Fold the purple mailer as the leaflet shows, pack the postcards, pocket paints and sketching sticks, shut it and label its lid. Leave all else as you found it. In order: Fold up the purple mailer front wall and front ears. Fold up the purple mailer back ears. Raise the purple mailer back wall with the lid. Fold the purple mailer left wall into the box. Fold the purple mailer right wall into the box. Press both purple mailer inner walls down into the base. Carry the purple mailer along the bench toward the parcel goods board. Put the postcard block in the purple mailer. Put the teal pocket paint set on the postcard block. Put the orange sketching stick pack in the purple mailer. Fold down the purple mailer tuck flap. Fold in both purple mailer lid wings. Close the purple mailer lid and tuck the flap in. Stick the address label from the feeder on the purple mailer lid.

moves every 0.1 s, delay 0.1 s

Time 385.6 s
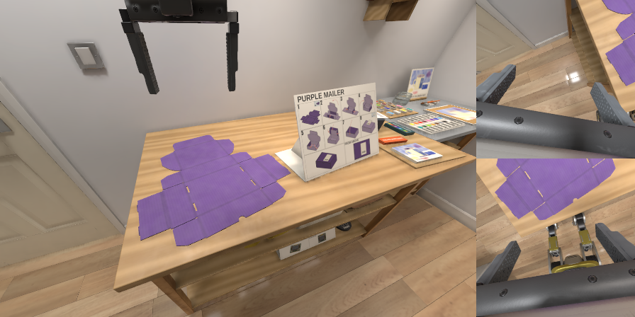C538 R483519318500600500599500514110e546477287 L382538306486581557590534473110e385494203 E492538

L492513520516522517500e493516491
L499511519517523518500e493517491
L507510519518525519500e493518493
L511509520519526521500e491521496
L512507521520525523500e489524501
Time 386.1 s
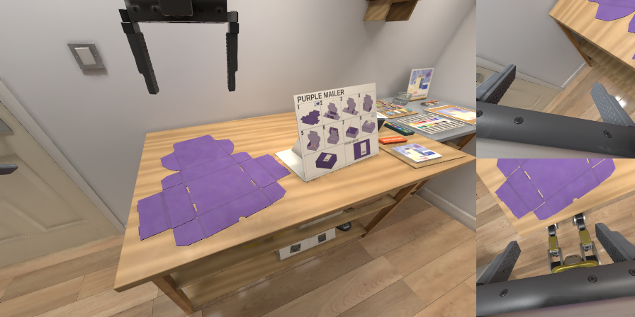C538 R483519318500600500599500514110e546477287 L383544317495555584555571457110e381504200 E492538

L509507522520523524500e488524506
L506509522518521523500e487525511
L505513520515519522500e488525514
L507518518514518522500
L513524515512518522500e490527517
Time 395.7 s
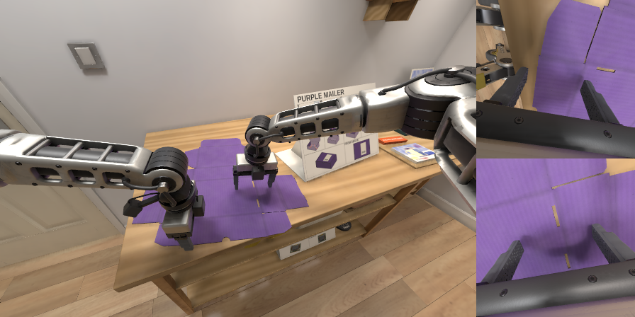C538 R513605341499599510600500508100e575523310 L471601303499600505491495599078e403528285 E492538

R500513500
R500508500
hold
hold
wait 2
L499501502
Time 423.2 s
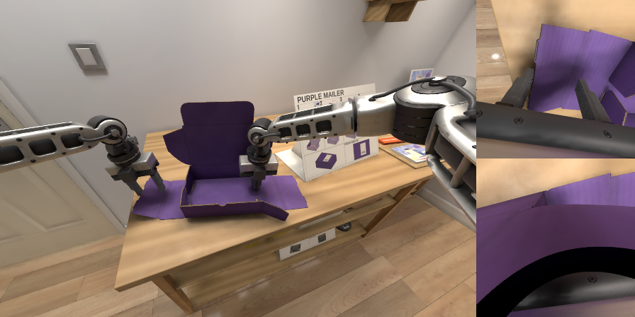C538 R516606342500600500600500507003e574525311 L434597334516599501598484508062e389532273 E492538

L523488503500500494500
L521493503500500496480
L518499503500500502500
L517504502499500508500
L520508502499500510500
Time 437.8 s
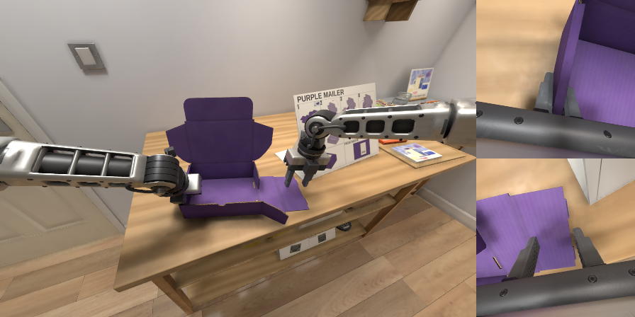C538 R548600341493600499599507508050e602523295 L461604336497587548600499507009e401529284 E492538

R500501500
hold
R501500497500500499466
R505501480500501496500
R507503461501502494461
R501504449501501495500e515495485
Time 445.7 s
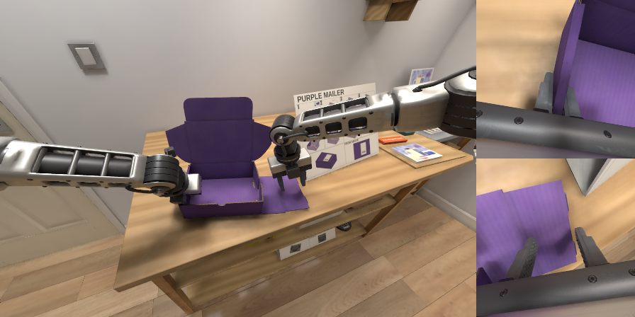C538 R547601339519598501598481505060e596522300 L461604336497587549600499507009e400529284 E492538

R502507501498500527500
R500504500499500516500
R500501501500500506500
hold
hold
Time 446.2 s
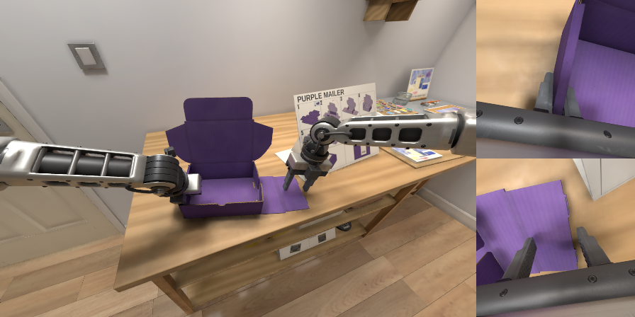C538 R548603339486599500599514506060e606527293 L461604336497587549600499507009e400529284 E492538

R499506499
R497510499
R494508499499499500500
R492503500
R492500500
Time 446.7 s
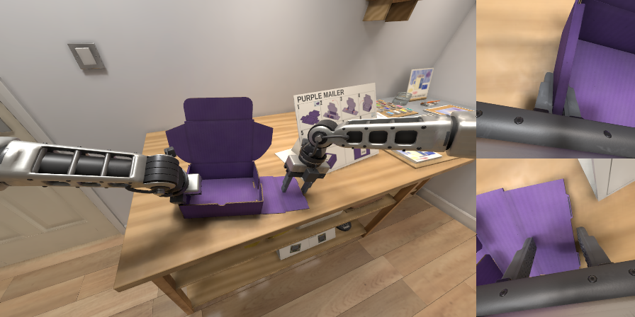C538 R547605339487599499599513506060e604528295 L461604336497587549600499507009e400529284 E492538

R494496500
R495491500500500501500
R494487499
R490483499500500503500
R487480499499500505500e501492498
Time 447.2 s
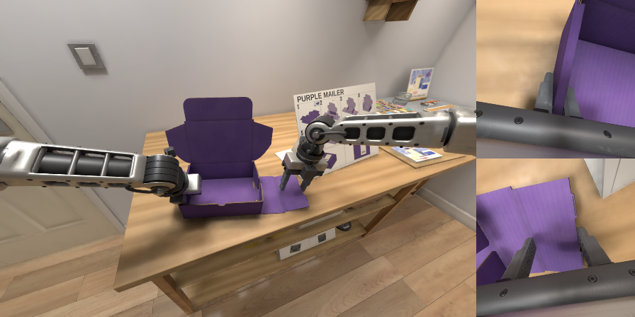C538 R545601339487599499599513506061e604526294 L461604335497587549600499507009e400529283 E492538

R482479499499500506500e498490500
R477482498499500506485e496493502
R477487498500500505500
R480492499500500503479
R482498499500500498500
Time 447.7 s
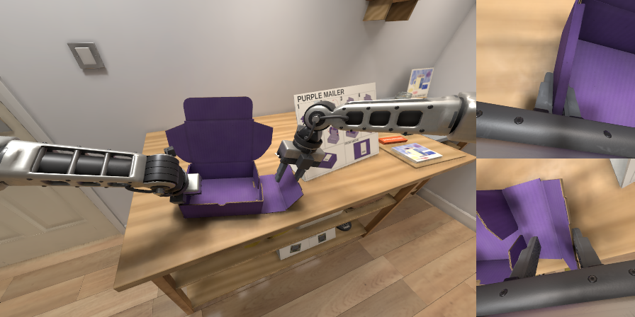C538 R536592338480598499598520506032e602522296 L461603335497587549600499507009e400529284 E492538

R483504499500500492500
R480509499501500490500
R477512499501500491500
R478515499500500494500
R483514499500500497495
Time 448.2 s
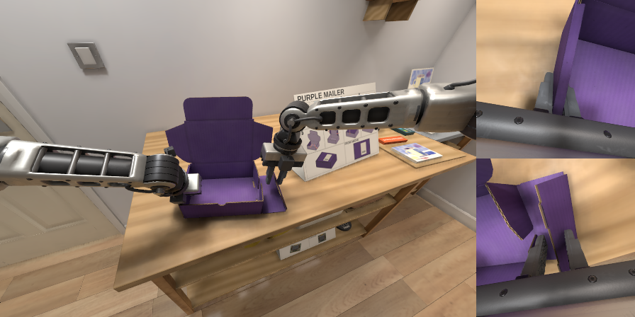C538 R526595338493600500600507506027e588520304 L461603335497587549600499507009e400529284 E492538

R502502501500500502500
R522489502499500506478
R536487503499500508500
R538497503499500509500e537505476
R526505502
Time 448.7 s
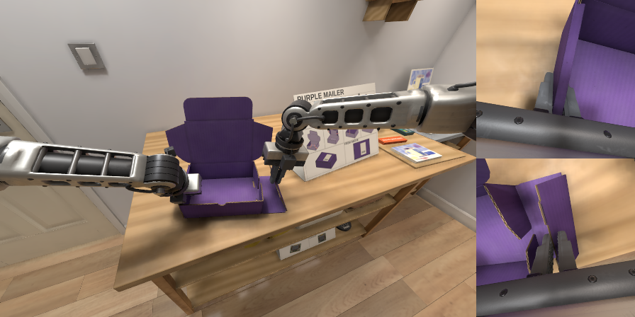C538 R534592339487599499599514506005e600521297 L461604336497587549600499507009e401529284 E492538

R510507501
hold
hold
R496494500
R491482500500500499500
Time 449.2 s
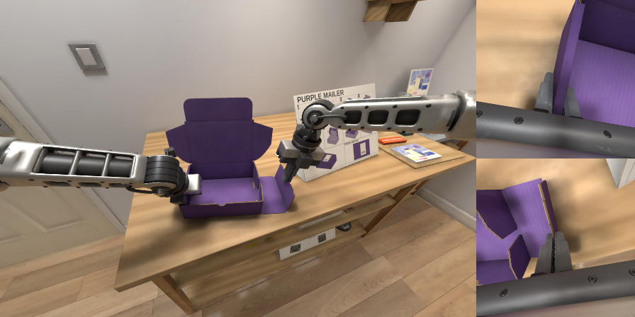C538 R538592339484599499598517506002e602522296 L461604336497587549600499507009e400529284 E492538

R484472500500500497500
R478471499500500497500
R472474498500500496500
R471481498500500494500
R489499500501500493500
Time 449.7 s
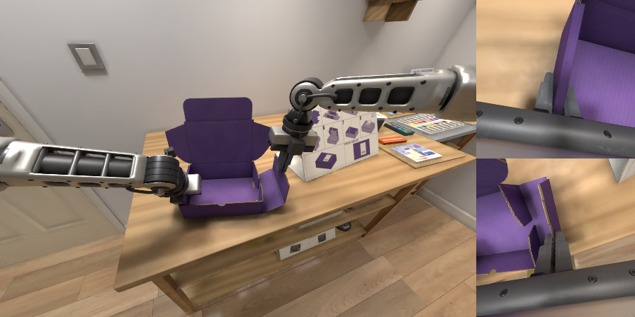C538 R529579338494600499600506506003e591513301 L461604335497587549600500507009e400529284 E492538

R510516501501500494540e497499501
R514517501500500497540
R506507501500500499540
R501501501500500500533
hold
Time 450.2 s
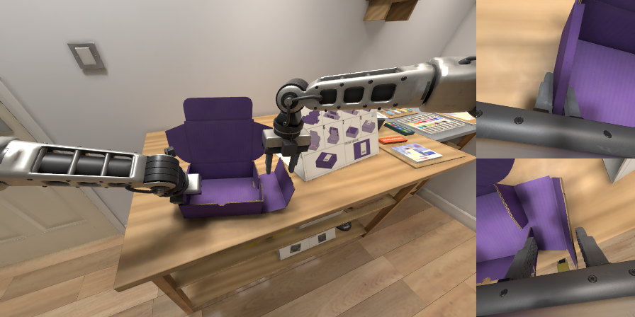C538 R531582338503600500600498506074e590513301 L461604335497587549600499507009e400529284 E492538

hold
R499502501500500504516
R494512500499500521500
R489523499497500539500
R494530499496500545500
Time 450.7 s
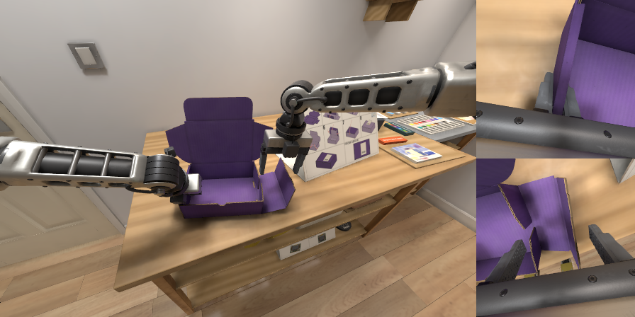C538 R530586338482598498598518506092e601522297 L461604335497587549600499507009e401529284 E492538

R498530500497500542500
R491519501499501532500
R482505501500501521500
R478487500500500511500e497500504
R479476499e494490505
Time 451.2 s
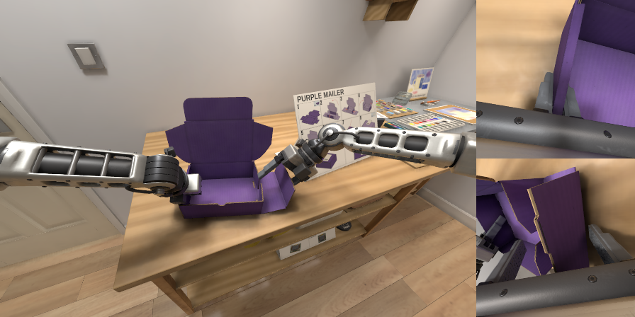C538 R524595338430572496572570504092e609536290 L461604335497587549600499507009e400529284 E492538

R478475499
R478482499
R479493498502500498500
R483502498503500497474
R490505499502500498500
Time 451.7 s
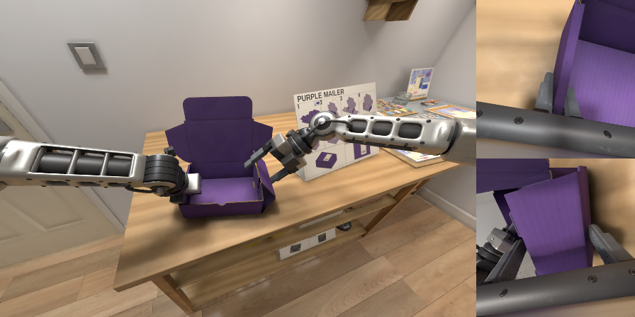C538 R513585337431572497572569506092e605532294 L461603335497587549600499507009e400529284 E492538

hold
hold
R493500498501500500490
R491506497509502486490
R489512496518503473490
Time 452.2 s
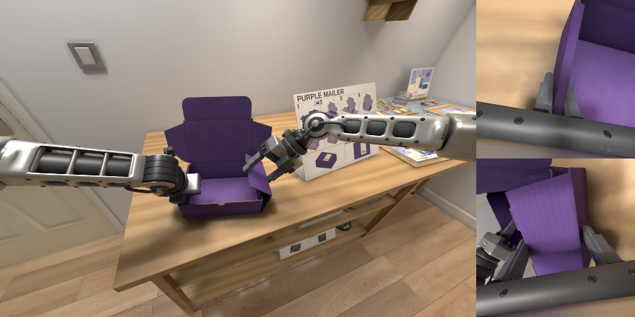C538 R512588337443582503582557508074e602527296 L460603335496587549600500508009e400529283 E492538

R490516496521503470490
R493520498519504474490
R495523498513504476490
R499524499508505476490
R506523500512506481490
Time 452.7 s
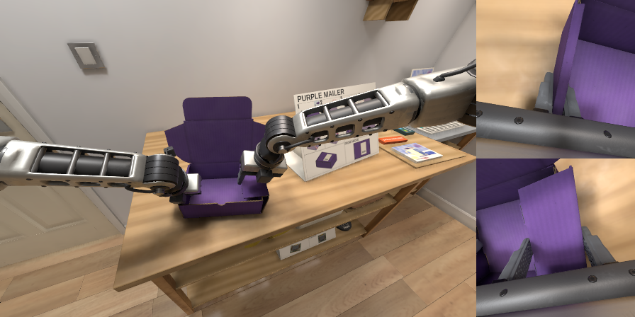C538 R511595337489594532599509508065e578513307 L461603336497587549600500507009e400529284 E492538

R511520502519505488490e471501509
R515514502515504494490e488502504
R516508502507503498460e505506501
R512502502502502499460e510505499
R506501502500501500490e506503499
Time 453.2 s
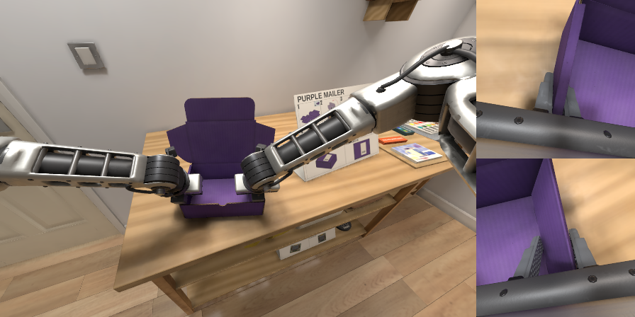C538 R516603337506586550600492502019e573515309 L461604336498587549600499506009e400529284 E492538

R500502501500500500492e505504500
R500501501500499502500e508509500
R499501500500498504500
R499501501500498503500
R499501501500499502500
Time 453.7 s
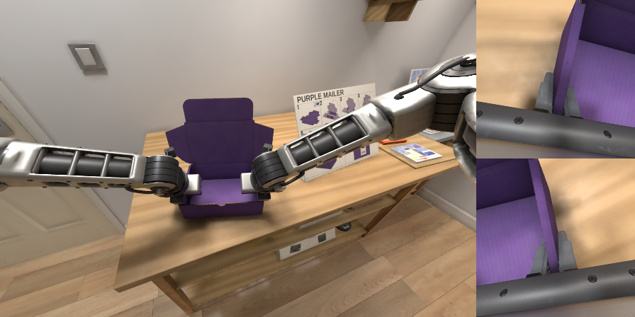C538 R516603337498587550600499505009e579518307 L461604335498587549600499506009e400529284 E492538

R499500500500499501497
hold
hold
hold
R499507500 L499503501502501500500
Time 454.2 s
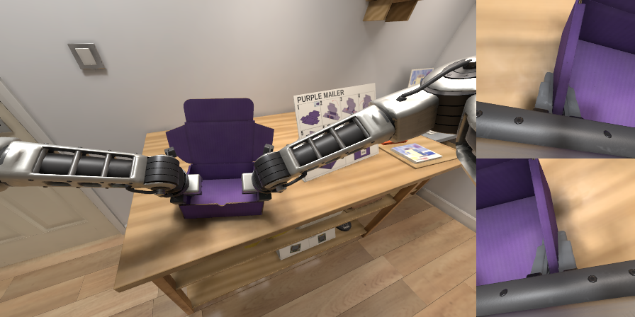C538 R516603337497587550600500506008e579518307 L461604335497587549600499507009e400529284 E492538

R499513500500500501500
R499518499 L500502502502502499500
R500521499 L500502502
R500521499
R500521499498499501515
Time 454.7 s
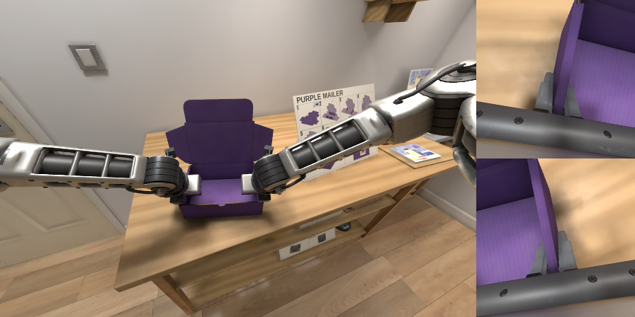C538 R516604338497586551600500505009e579519308 L461604336498587549600500506009e400529284 E492538

hold
R500519499
hold
R502515501502501498500
R505516502503503495500
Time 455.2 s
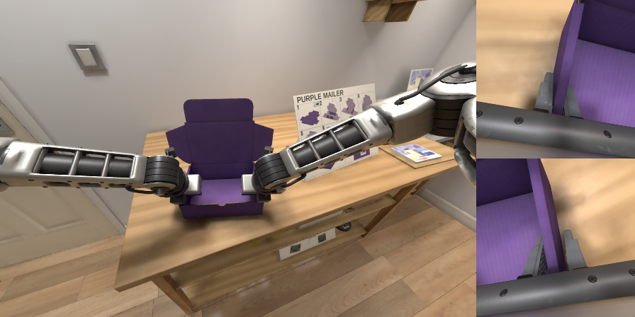C538 R515605337495588547600502507024e580520308 L461604336498587549600500506009e400529284 E492538

R508516502504505492500
R508518502504505491500
R507519502504505492500
R506520502
R504520502503503496500
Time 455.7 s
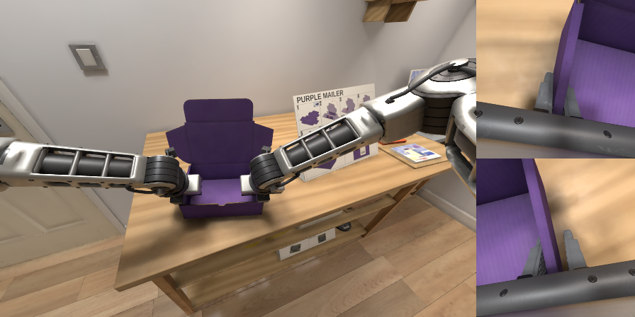C538 R517605337505588548600493502024e576519309 L461604336498587549600500506009e400529284 E492538

R500501502500500500500 L500502502500500500500
hold
hold
hold
hold
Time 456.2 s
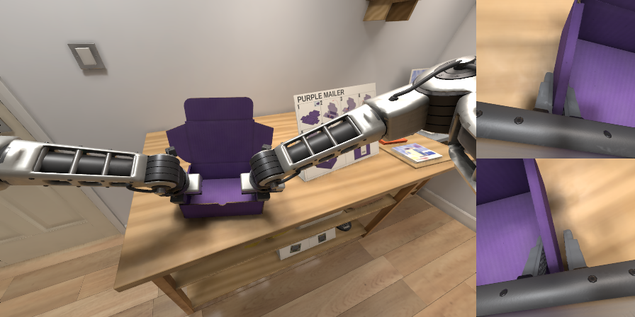C538 R517604337503589546600494503024e577518308 L461604336497588548600500506009e401529284 E492538

hold
R503508502504501498500
R505512503506502497500
R506516503504502496500
R506519502502503496500
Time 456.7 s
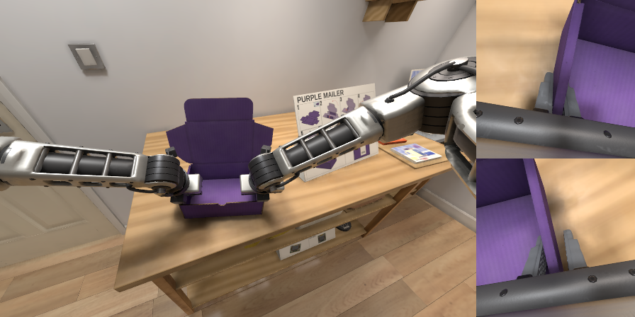C538 R517605338505586550600493503025e576519309 L461604336497588548600500506009e401529284 E492538

R507520502502503496500
hold
hold
R504516502502501499493
R502514502502500501488 L500501501502500499500
R500512502503498503500 L500501501503500499500
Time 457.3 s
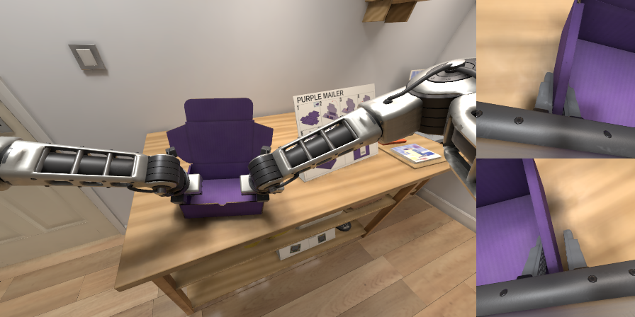C538 R517605338502587549600495504015e577519309 L461604336497588548600500506009e401529284 E492538

R500510502503498503500
R501510502503498502500
R502510502503499501496 L500502501502501499504
hold
hold
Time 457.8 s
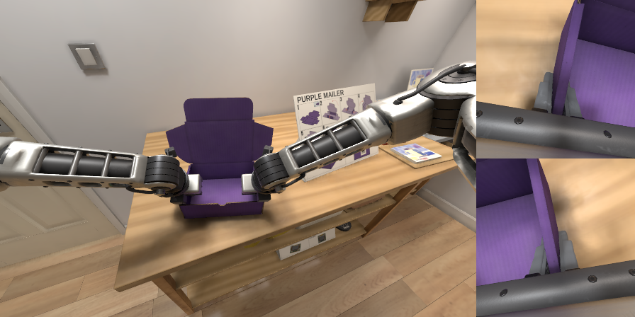C538 R516605338497587549600500506010e579520308 L461604336498587549600499506013e400529284 E492538

R502509502
R502507502 L499504501
R502506502 L499505501501500501497
R502505502
L499505501
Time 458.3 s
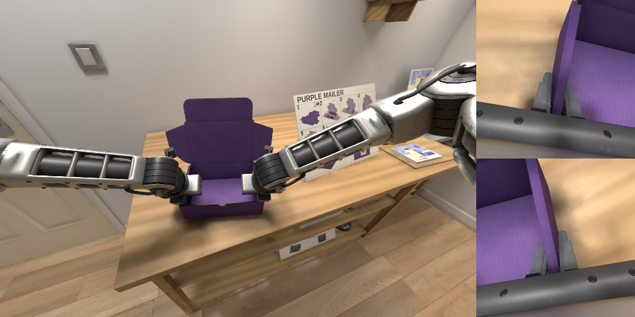C538 R516604338497587549600500506010e579520308 L461604336498587550600499506011e400529284 E492538

R502505501503499500497 L500505501500500500497
hold
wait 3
R501506502503500500517 L500502501
R502507502503500499500 L500500501501501499504
R504512502503502496500
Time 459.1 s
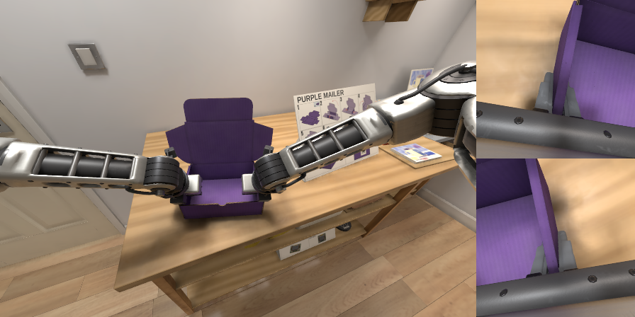C538 R516604338497587549600500506025e579520308 L461604336497587550600500506012e400529283 E492538

R508518502503504493500 L500500501
R508522502502505492500
R508524502502504493500
R499501502500500501500
hold
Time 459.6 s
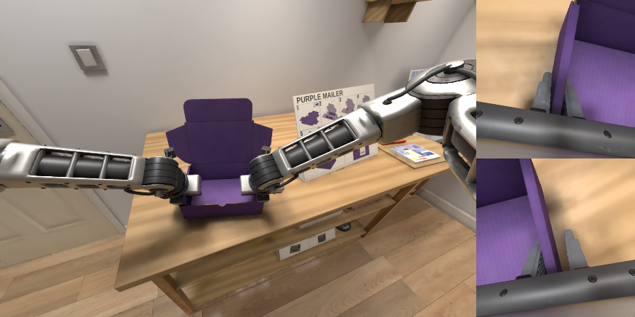C538 R518605338505587549600493503026e577519309 L461603336499586551600499505013e400530284 E492538

hold
L499501501500500500500
hold
R501504501502500499491
R500503500502499502500
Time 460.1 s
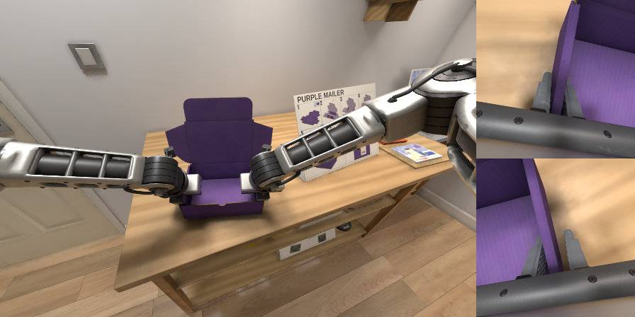C538 R517604338503587549600495503026e577519308 L461603336499587550600499505013e400529283 E492538

R499502500503497505494 L500502501500499501500
R499501499503497504500
R501503499
R502507500 L499506500
R502512500 L499511500
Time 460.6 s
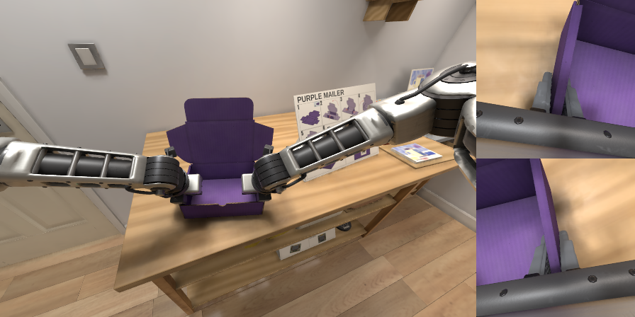C538 R516604338497586551600500506012e580520308 L461603336498587550600499506013e400529284 E492538

R502513500500500500497 L499511500500500500496
R502513500500500500504 L499510500
hold
hold
hold
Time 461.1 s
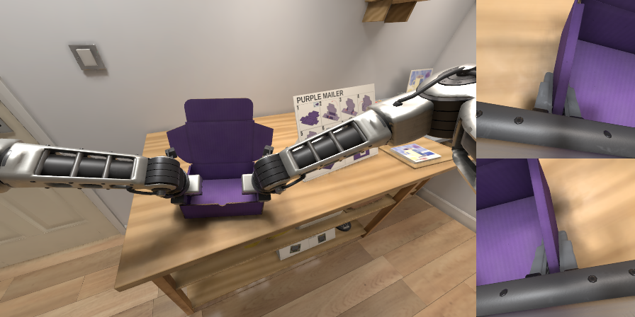C538 R516604338497586551600500505010e580520308 L461604336497587549600500506009e401530284 E492538

R501511500501499500508 L500509500
R501510500 L500507501
R501509500 L500506501
R501508500 L500504501
R501509500 L500505501
R501512500 L500506501
R501516500 L500507501
R501520500 L500508501
R501520500
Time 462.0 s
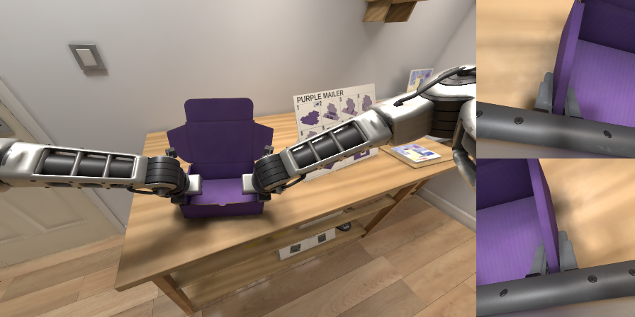C538 R516604338497586551600500506010e580521308 L461604336497587549600499506009e401530284 E492538

R502520501501499499507
R502519501
hold
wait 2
R501514501 L500509501
R501509501 L500511501501501500503
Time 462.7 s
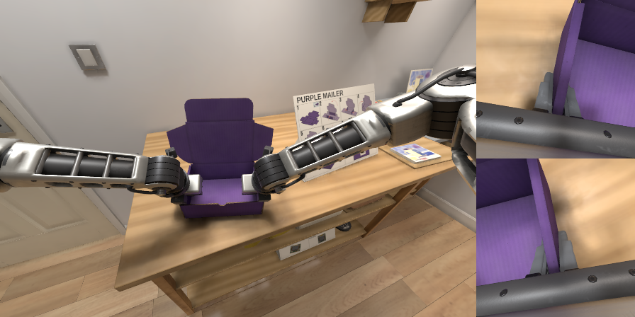C538 R516605338497587550600500506010e580521309 L461604336497587549600499506010e401530284 E492538

R501506501 L500513501
R501504501 L499514501
L498516501
L498517501501499501500
L497517501
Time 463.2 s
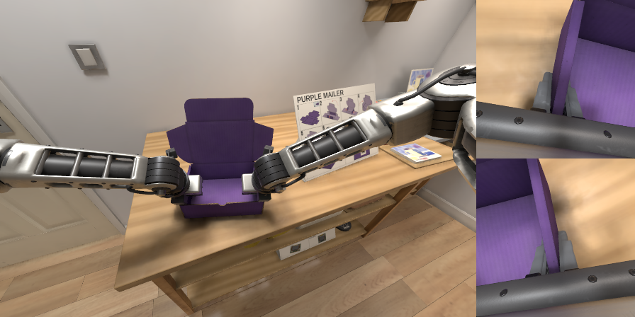C538 R516604338497587549600500506010e580520308 L462605336498588548600499506012e401530284 E492538

R501506501
hold
hold
R501508501 L498516502503500502512
R501509501503499500514 L497516502
R502509501503500499500 L496516502503498504500
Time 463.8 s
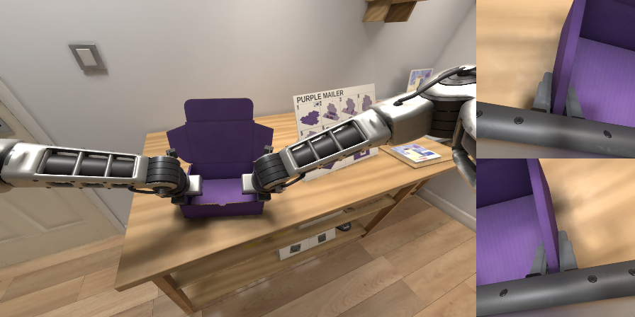C538 R516604338497587549600500506013e580521308 L461605336498588548600500506024e401530285 E492538

R504510501503501497500 L494516501503497506500
R506510501502502494500 L493517501502496507500
R507509501502503493500 L493518501502496507500
R507509502503504493500 L493518501502496506500
R506509502503503494500 L494519501502496505500
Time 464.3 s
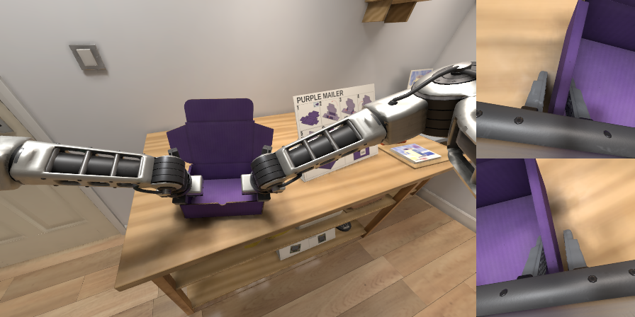C538 R518604338504587550600493503024e576520310 L460605336490587548599506509025e403530286 E492538

R506509502502503495500
R506509502502503496500
R506510502502503496500 L495519501
hold
hold
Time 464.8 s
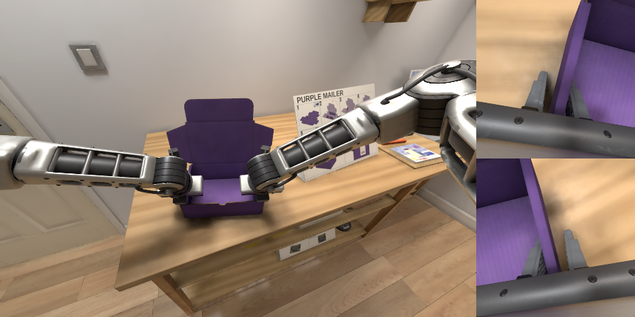C538 R518604338509586550599489501025e575520310 L460605336489587548599507510025e404530287 E492538

R504512502 L497513501502499502500
R504515502502501498500 L499507501502501499500
R504518502502501499500 L502505502502502497500
R504521502502501499500 L503503502503503496500
R504521502 L502503502
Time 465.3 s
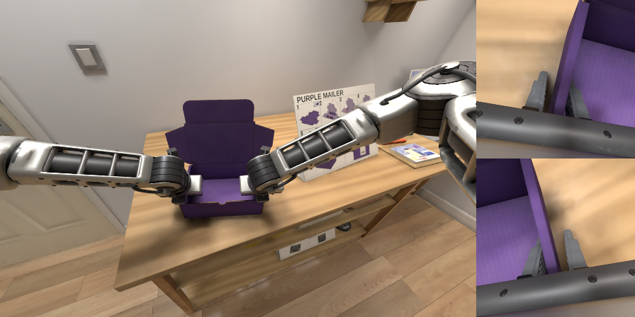C538 R518605338508586550600491501024e576520310 L461604336494587548600502508024e402530285 E492538

hold
hold
R504520502
R502515502502499501500 L501503501501501498500
R499509502502498504500 L502502501501502497500
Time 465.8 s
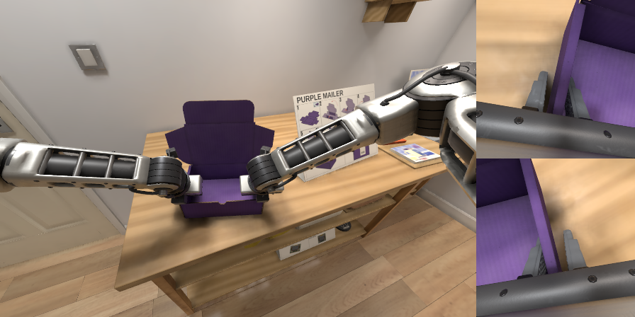C538 R518605338506587549600492502024e576520309 L461604336496587549600501507024e401530284 E492538

R497504502503496505500e508501498 L501501501
R497500502503496506500e508499497 L500500501
R498500502503497504500
L500500501
L500500500500500500500
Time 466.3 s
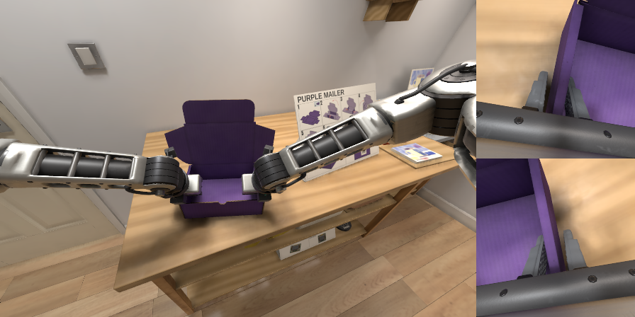C538 R516604338497587550600500506024e580519308 L461604336498587550600499506024e400530283 E492538

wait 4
L501501500
hold
L501501500
hold
hold
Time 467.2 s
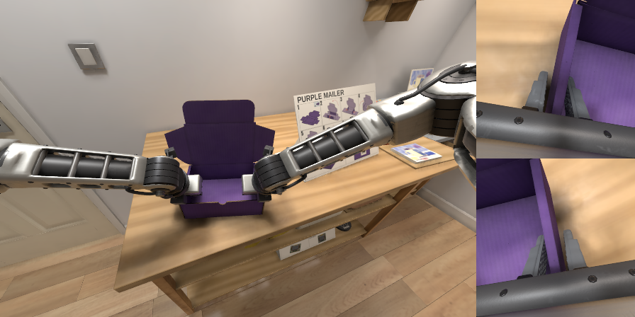C538 R516604338497586551600500507024e580520308 L461604335498587550600499506024e400530283 E492538

R501502500500500500483 L500501500500500500483
hold
hold
hold
R501501501501500500497 L501500500
R501497501 L501495500500501500497
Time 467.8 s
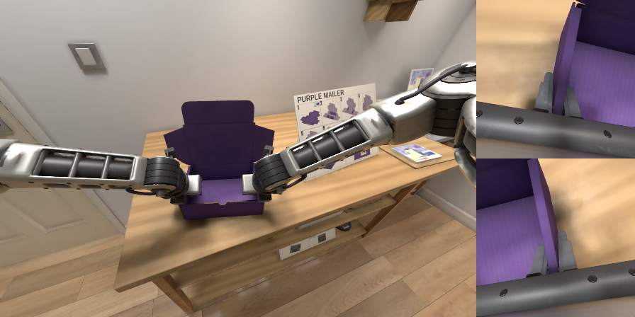C538 R516604338497586550600500507009e580519308 L461604335497587550600500506009e400530283 E492538

R501490498 L501488498
R500479488 L501477488
R499473476 L500472475
R499477466 L499476465
R499485461 L500484461
